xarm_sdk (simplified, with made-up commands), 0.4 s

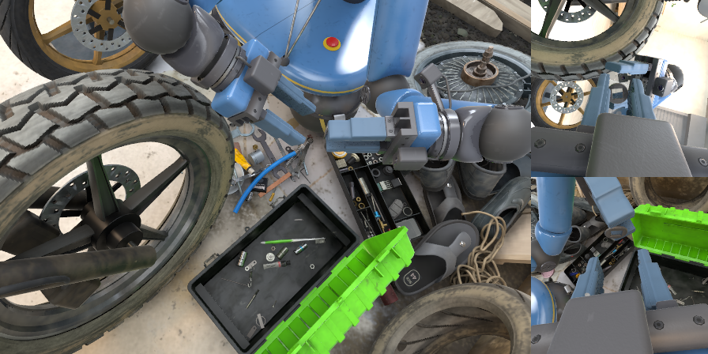R 465 362 536, -45 68 -58, 86 49 -9, 42. L 445 414 544, 73 -67 -13, 13 -6 99, 24. Camera 689 510 949, -29 -26 -92, -75 66 6
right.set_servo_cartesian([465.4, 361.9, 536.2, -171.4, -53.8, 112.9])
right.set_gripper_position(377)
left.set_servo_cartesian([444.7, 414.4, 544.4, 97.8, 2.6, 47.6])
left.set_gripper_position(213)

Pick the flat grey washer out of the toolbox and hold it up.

right.set_servo_cartesian([462.6, 367.5, 536.9, -171.2, -53.9, 112.6])
left.set_servo_cartesian([445.2, 414.5, 543.7, 97.7, 2.7, 47.9])
left.set_gripper_position(3)
